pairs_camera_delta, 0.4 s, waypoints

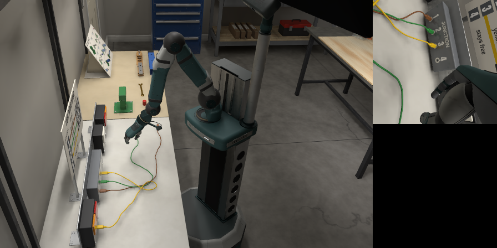R -289 86 1799, -20 51 84, -79 41 -45, 19, tips 15 23 124, 16 71 125, 6 43 74. Base. Camera 1256, 4 -81 -59

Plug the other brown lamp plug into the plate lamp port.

position x=+11 y=-88 z=+123 rotation rx=-1.2 ry=+17.5 rz=+14.8 grip=+1 thumb thumb_x=+0 thumb_y=+1 thumb_z=+0 index index_x=+1 index_y=+0 index_z=+0 middle middle_x=+0 middle_y=+0 middle_z=+0 | base forward=+0 left=+0 turn_left=+0.0
